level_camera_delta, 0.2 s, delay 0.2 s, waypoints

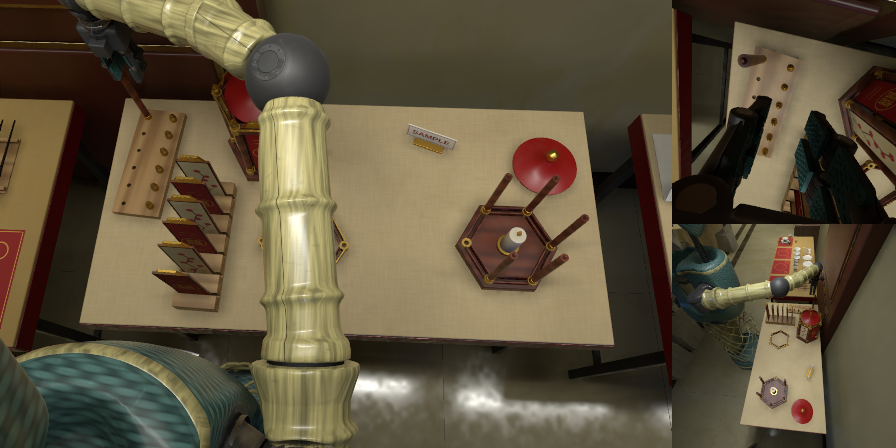R -457 949 704, 0 100 -1, 99 0 -13, 36. Base. Camera 1252, -1 94 34, 100 1 0

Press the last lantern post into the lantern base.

R441553549502500500500 B500500500
